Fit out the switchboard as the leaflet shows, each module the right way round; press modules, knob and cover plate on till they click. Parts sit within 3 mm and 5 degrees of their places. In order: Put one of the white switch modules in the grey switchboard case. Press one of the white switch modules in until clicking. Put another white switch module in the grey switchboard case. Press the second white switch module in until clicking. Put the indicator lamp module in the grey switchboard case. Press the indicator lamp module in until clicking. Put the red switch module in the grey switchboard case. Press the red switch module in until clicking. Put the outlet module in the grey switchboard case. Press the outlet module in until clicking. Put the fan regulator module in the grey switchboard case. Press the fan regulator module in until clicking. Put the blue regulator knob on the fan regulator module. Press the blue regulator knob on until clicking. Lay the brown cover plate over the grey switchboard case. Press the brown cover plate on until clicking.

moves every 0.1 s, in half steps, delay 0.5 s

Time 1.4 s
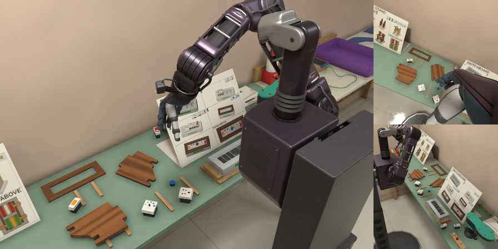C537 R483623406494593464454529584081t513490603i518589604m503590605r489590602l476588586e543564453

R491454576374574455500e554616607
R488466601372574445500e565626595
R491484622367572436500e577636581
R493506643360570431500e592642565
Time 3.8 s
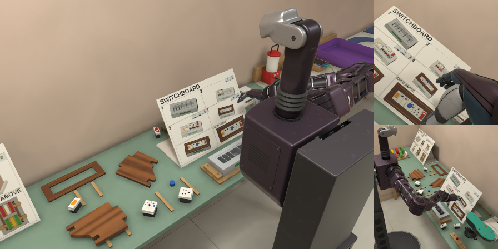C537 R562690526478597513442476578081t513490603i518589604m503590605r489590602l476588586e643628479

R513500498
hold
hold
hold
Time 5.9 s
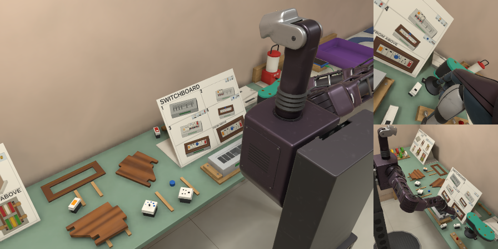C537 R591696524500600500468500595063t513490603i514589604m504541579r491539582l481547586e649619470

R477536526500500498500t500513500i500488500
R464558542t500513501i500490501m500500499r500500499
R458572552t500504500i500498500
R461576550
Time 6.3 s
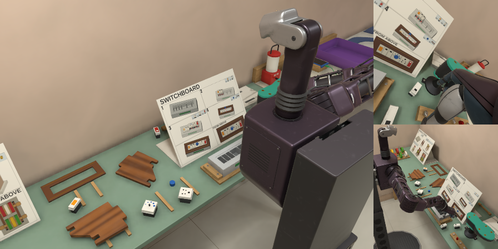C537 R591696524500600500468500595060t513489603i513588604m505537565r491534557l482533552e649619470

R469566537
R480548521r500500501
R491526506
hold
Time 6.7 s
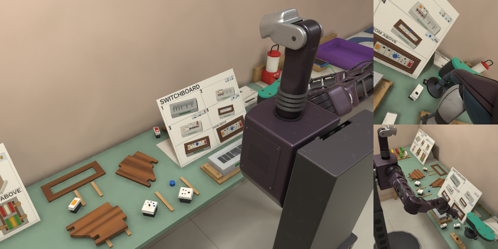C537 R587703529500600500468500595038t513504604i513573606m505537563r492534555l482533550e645627476

hold
hold
hold
hold
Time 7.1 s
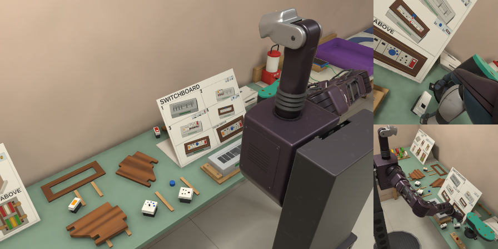C537 R580717537500600500468500595037t513505604i513573605m505537562r492534555l482533550e637638484

R500498500
hold
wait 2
R500524500
R500546502t500506500i500494500
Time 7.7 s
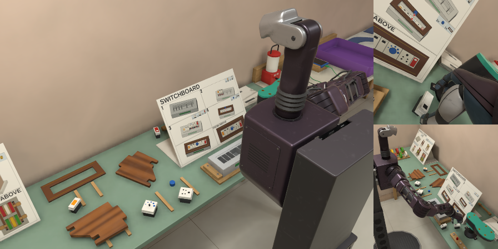C537 R580718538500600500468500595037t513505604i513573605m505537562r492534556l482533550e636639484

R498538500t500512500i500488500
R498514498t500512500i500488500
Rt500504500i500496500r500500499
Rt500507499i501493499m500500498r500500498l500500498
R498500500t501511498i502489498m500500497r500500497
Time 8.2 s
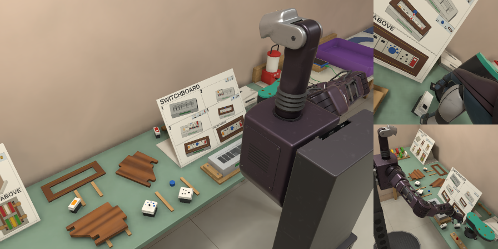C537 R580718538500600500468500595037t513505604i513573605m505537562r492534556l482533550e636640484

Ri501489498l501500498
Rt501513498i501487498m500500497r500500498l501501498
Rr500500498
Ri501488498m500500497r500500498l500500498
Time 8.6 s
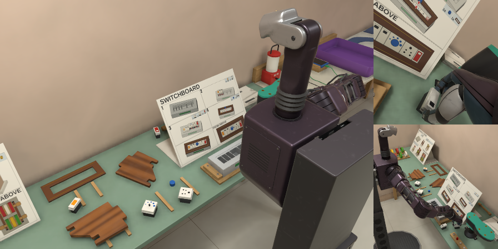C537 R580724538500600500468500595027t513512605i512566606m505537562r492534556l482533550e634642485

Rr500500498l500500498
R498498498
R498488498m500500498r500500498l500500498
R498474498
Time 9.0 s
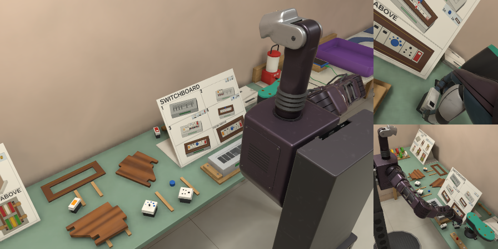C537 R580725538500600500468500595026t513513604i513565605m505537558r492534552l483533547e634642485

R496452497500494500500
R491432492500484500500m500501498r500501499l500501499
R483422481500468500500
R475422471500450500500
R470428464498438500500
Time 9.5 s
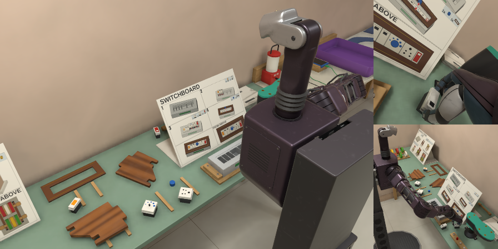C537 R580723538500600500468500595026t513513604i513565605m505537555r492533550l482533544e634642485

R464438461498430500500r500501499l500501499
R462458461500426502500
R462478461500426502500
R462492461500426500500
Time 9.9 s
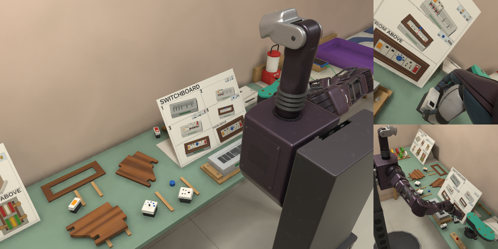C537 R578709536500600500453500588026t513513604i513565605m505538553r492534548l482534543e638635483

R460498461500424500500r499501499
R461500459498424500500
R463500459498426502500
R462500461500426502500
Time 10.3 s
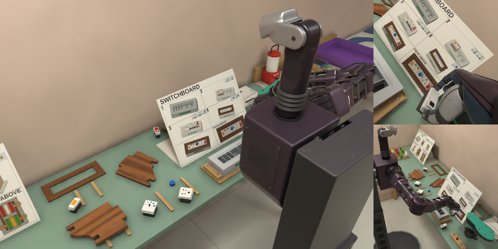C537 R572699529501600500421500561026t513513604i513565605m505538553r492535548l482535543e641630480

R462500461500426500500
R462500461500428500500e456524533
R465500459500428500500e451520534
R464498461500428500500
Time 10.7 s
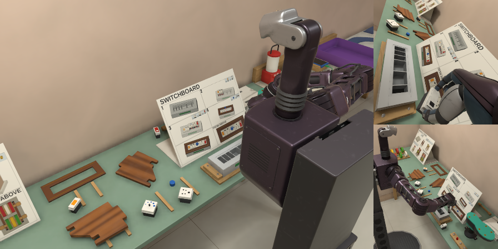C537 R564698520501600500400501505026t513513604i513565605m505538553r491536547l482535542e638633483

R465500459500426498500
R464500461500426498500e435518533
R464500461500428500500e435500533
R463498459500428500500e431486535
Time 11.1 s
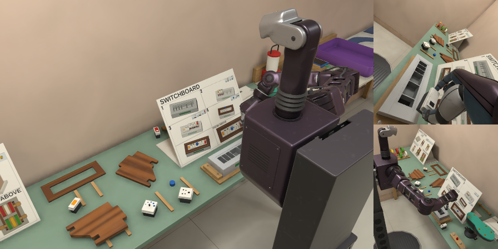C537 R556698512500600500411500454026t513513604i513565605m505538553r491536547l482535542e630638489

R463498459500428500500e425468535
R463498459500428500500e417454534
R464500461500430498500e410448529
R466502462500428498500e405446522
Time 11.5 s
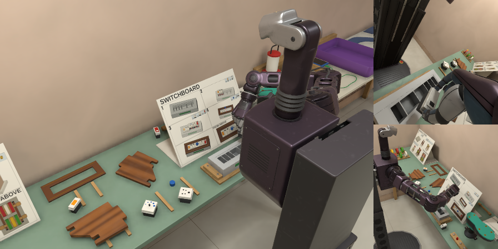C537 R549698504500600500447500415026t513513604i513565605m505538553r491536547l482535542e619643496

R467508460500428500500e396456514
R468522462500432500500e397466506
R470534464500440500500e401476499
R478536474500456500500e422486494
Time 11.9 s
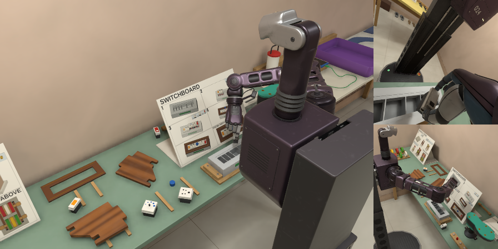C537 R541698495499600500497500400026t513513604i513565605m505538553r491536547l482535542e602637503

R485528483500472500500e446492495
R494516491500486500500
hold
hold
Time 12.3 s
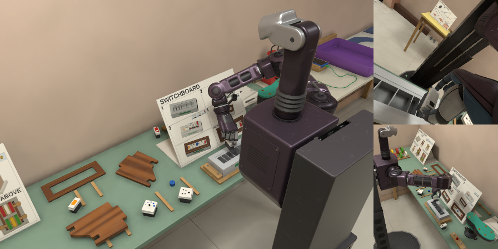C537 R535702488500600500546500411026t513513604i513565605m505538553r491536547l482535542e581627506

hold
hold
hold
R502504498502500500500
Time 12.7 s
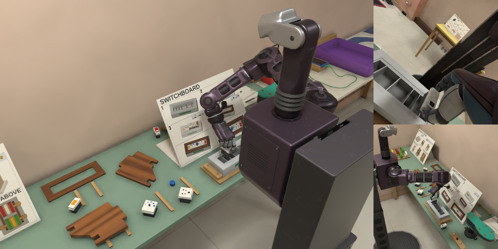C537 R532707485500600500561500421026t513513604i513565605m505538553r491536547l482535542e569626505

R502508498502502500500
R502516498
R500522498e492510499
R500524498
R498520498
hold
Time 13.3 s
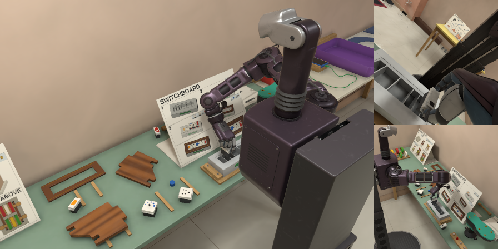C537 R532707485500600500561500421026t513513604i513565605m505538553r491536547l482535542e569626505

R500504498
R500500498
hold
R498500498
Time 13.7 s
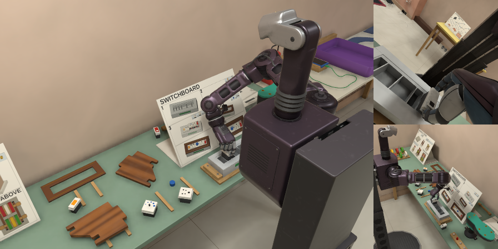C537 R532711485500600500561500421026t513513604i513565605m505538553r491536547l482535542e568628505

R498508498
R498516498t501510499i501491499
R498516498t500503500i500497500
R500514498t500499500i500501500
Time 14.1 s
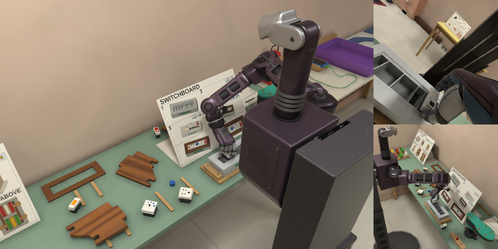C537 R533713485500600500561500421026t513513604i513566605m505538553r491536547l482535542e568629505

R500508498t500497500i500503500
R500504498t500495500i500505500
R500490498t500494500i500506500m500499504r500499503l500499503
R501476496t500495500i500505500m500500505
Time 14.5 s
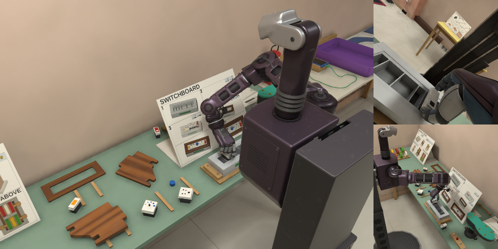C537 R532714485500600500561500420026t513513604i513566605m505538553r491536547l482535542e567630505

R506474487t500498500i500502500m500500505r500498506l501498505
R514482476m500500505r500500504l500499502
R520492469t500501500i500499500m500499504r500500503l501498503e511484504
R522504469m500499503r500500502l501499502
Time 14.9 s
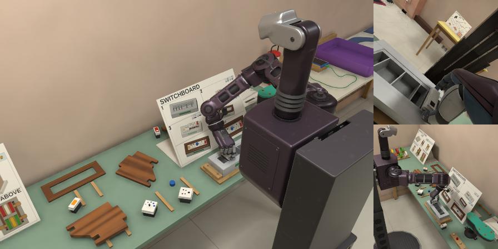C537 R532716485500600500561500420031t513510604i512569605m505538553r491536547l482535542e567631505

R514514478m500500502
R506520489r500500502l500500501
R501524494
R501528496r500500501l500500501
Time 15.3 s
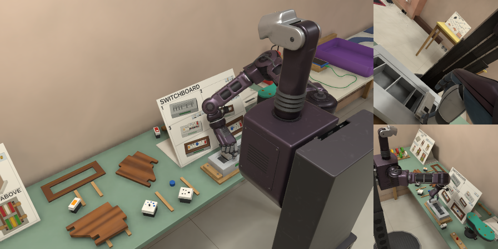C537 R533712484500600500561501420037t512506604i512573605m505537558r491534551l482533546e570629505

R500526500t499503501l500501501
R500518502t499504501
Rt499504501
Rt499504501
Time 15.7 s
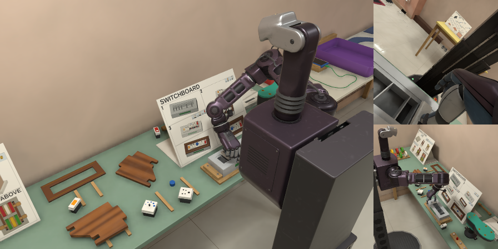C537 R537713479499600501561501420037t513505604i512573605m505537562r491534554l482532549e570628505

R500512500t499503501i500501500
R500502500
R500490500
R504474503496510497500t499502500
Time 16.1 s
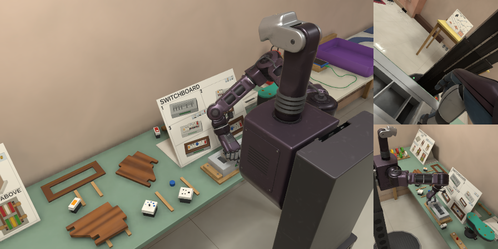C537 R537715478498600502561503421037t513505604i512573605m505537562r491534555l482533550e570630505

R511464506498524498500t500500499
R524470512498542500500t500498499
R531484520498558500500
R537496523500566500500
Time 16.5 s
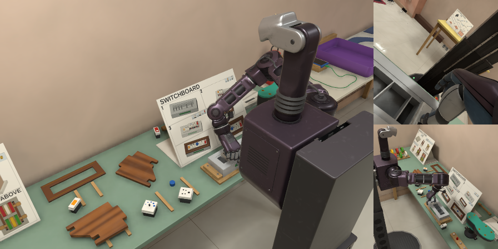C537 R537715479499600502561502421037t512506605i512573605m505537562r491534555l482533550e571630505

R536500525500570500500
R538500525500570500500
R538498525500572500500e608520474
R539498523500572500500e603518469
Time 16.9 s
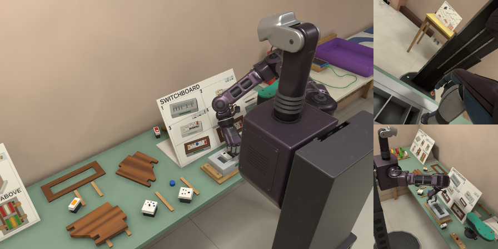C537 R541709481500600500542501409036t512506604i512573605m505537562r491534555l482533550e579627506

R538500525500572500500e596514464
R536500525500570500500e586510460
R536500525500570500500
R538498525500570500500
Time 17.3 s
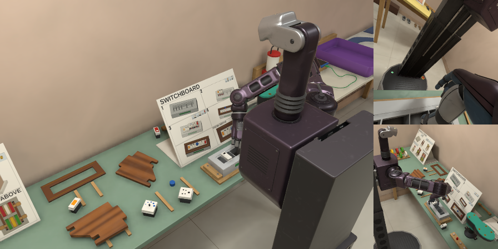C537 R548709487500600500492500400037t512505604i512573605m505537562r491534555l482533550e598628505

R538500525500570500500
R538500525500572500500
R536500525500572500500
R536500525500570500500
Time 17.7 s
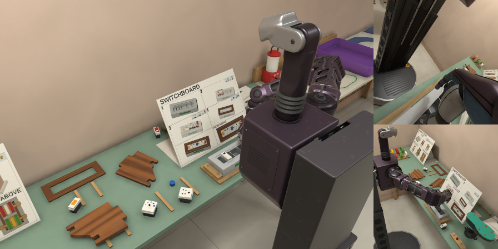C537 R556709492500600500444500417037t512505604i512573605m505537562r491534555l482533550e619631498

R536500525500570498500
R536498525502572498500
R536498525502572500500
R536500525500572500500
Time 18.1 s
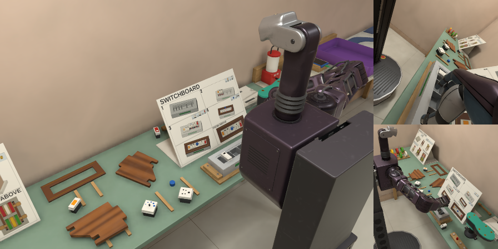C537 R564709497500600500413500451037t512505604i512573605m505537562r491534555l482533550e634631488

R536500525500572500500
R536506527500572500500
R536514525500570500500
R530528524500562500500
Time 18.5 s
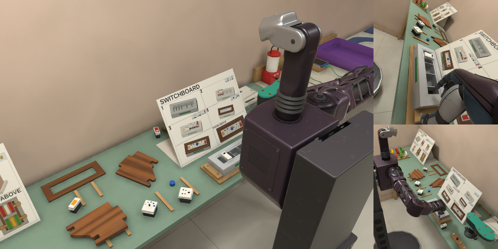C537 R573709504501600500400501506037t512505604i512573605m505537562r491534555l482533550e644631477

R523540518500548500500e491502517
R514538513502530498500e486498524
R505528505500516498500
R500512502
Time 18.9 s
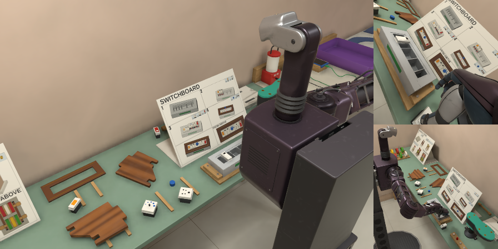C537 R580709508501600500413501549037t512505604i512573605m505537562r491534555l482533550e649631470

hold
R498500500502500500500
hold
hold
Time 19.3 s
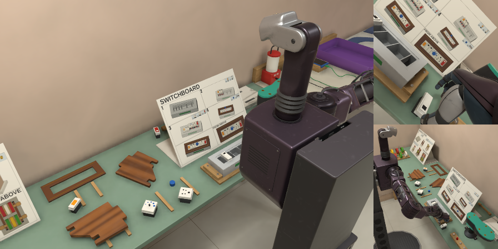C537 R585717512500600500436501577037t512505604i512573605m505537562r491534555l482533550e648631472

R498524500
R498544502500502500500t500507500i500494500
R498536502t500513500i500488500
R498514500t500503500i500498500
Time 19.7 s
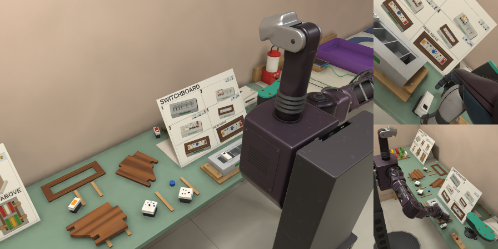C537 R585718513500600500437500578037t512505604i512573605m505537562r491534555l482533550e647632473

Rt501506500i501495500m500500499r500500499l501500499
Rt501509499i501491499m500500497r500500497l501500498
Rt501511499i501488499
Rt501512498i501487498m500500497l501500498
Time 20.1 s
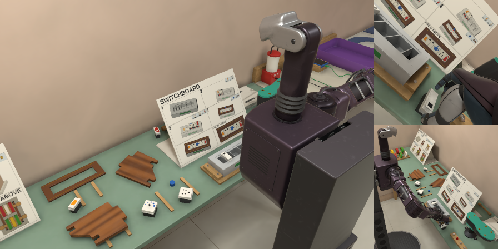C537 R585724513500600500438500578033t512508604i512570605m505537562r491534555l482533550e645632476

Rt501513498i501487498m500500497r500500498l500500498
Rr500500498
Rm500500497r500500498l500500498
hold
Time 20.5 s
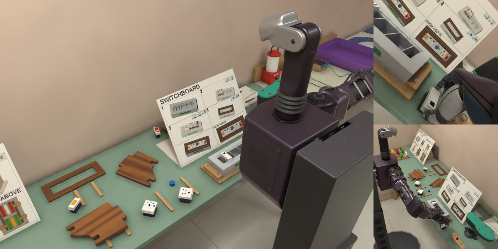C537 R585725513500600500438500578026t512513604i513567605m505537560r491534554l482533549e644633478

Rm500500498r500500498l500501498
Rm500500498r500501498
hold
Rm500501498r500501498l500501498
R498502500
hold
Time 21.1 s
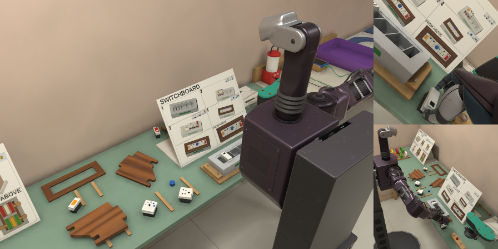C537 R585725513500600500438500578026t513513604i512566605m505537556r491534551l482533546e644633478

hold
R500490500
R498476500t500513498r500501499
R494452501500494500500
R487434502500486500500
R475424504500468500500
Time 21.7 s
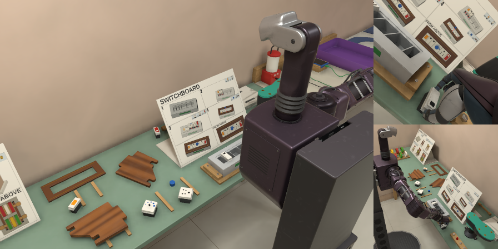C537 R585725513500600500438500578026t512513604i512566605m505538553r492535548l482535543e643633478

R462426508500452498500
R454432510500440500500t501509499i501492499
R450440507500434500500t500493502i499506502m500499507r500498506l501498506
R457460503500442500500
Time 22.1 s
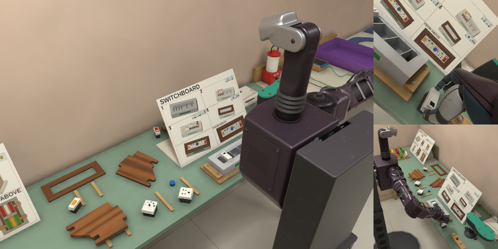C537 R585722513500600500438500578026t512513604i512566605m505538553r492536547l482535543e646632474

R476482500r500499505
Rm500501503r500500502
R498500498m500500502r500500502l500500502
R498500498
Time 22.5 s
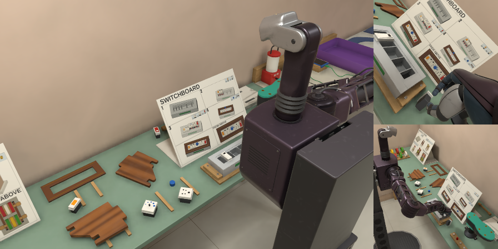C537 R580706514501600500420501560008t513525603i514554603m505538553r492536547l482535543e648629472

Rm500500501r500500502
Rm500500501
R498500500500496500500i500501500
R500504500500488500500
